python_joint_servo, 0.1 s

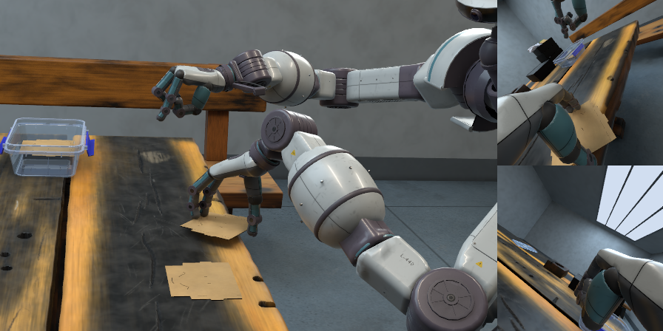R joints 84 67 -44 119 -152 39 -129, 823 -283 964, 62 17 -76, 74 19 65, 0, tips 29 54 100, 26 59 153, 9 55 93. L joints 85 29 -50 116 45 -82 22, 707 -30 808, 6 -2 -100, -75 66 -6, 104, tips 22 2 154, 30 -120 155, 5 -126 154. Torso joints 287. Camera 1005 1366 1373, -22 -93 -30, -97 21 8
right.servo_j([1.458, 1.164, -0.770, 2.076, -2.646, 0.683, -2.248])
right.gripper.move(0.000)
right.move_thumb(0.029, 0.054, 0.100)
right.move_index(0.026, 0.059, 0.153)
right.move_middle(0.009, 0.055, 0.093)
left.servo_j([1.482, 0.508, -0.866, 2.030, 0.783, -1.427, 0.393])
left.gripper.move(0.104)
left.move_thumb(0.022, 0.002, 0.154)
left.move_index(0.030, -0.120, 0.155)
left.move_middle(0.005, -0.126, 0.154)
torso.move(0.287)

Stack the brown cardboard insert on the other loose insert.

right.move_thumb(0.030, 0.054, 0.100)
right.move_index(0.026, 0.061, 0.153)
left.servo_j([1.502, 0.502, -0.857, 2.033, 0.802, -1.453, 0.396])
left.gripper.move(0.089)
left.move_thumb(0.022, -0.004, 0.154)
left.move_index(0.030, -0.119, 0.155)
left.move_middle(0.005, -0.121, 0.155)
